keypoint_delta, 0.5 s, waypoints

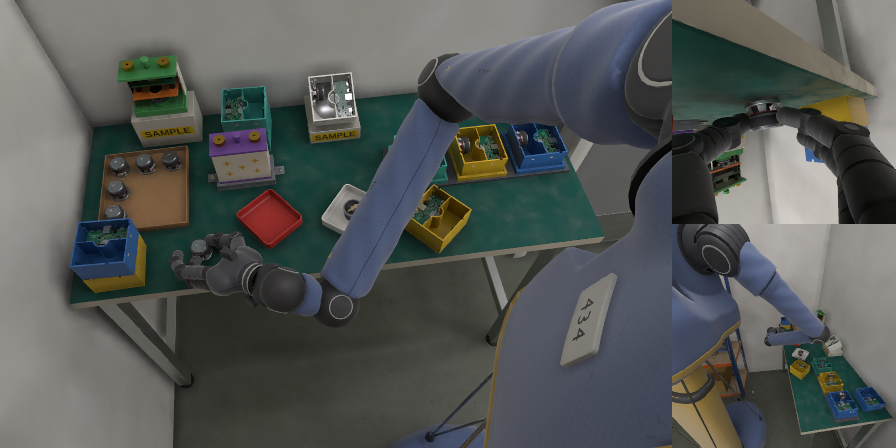R -299 943 508, -75 44 50, -62 -19 -76, 41, tips 0 -50 176, 15 1 170, -15 27 178. Base. Camera 980, -1 85 52, 100 1 0

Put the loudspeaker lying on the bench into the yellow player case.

R552450520504537463522539488t500508499i500491495m500500500 B500500500
